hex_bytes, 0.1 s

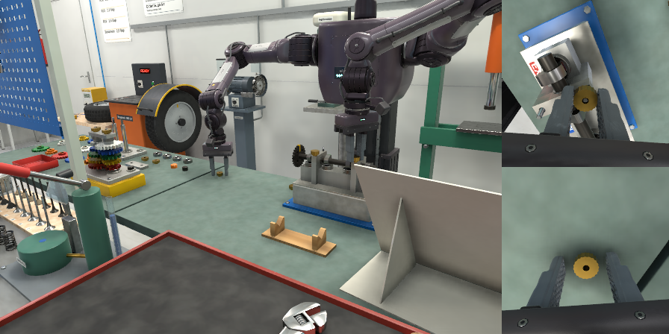R -147 485 1373, 0 100 -1, -99 0 13, 42. L 271 315 971, 0 100 0, -91 0 -41, 23. Base. Camera 1360, -2 32 95, 100 5 0

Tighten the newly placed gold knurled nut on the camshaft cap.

8008008008008008009EE8008008007FE7FFAB8FFF800800800
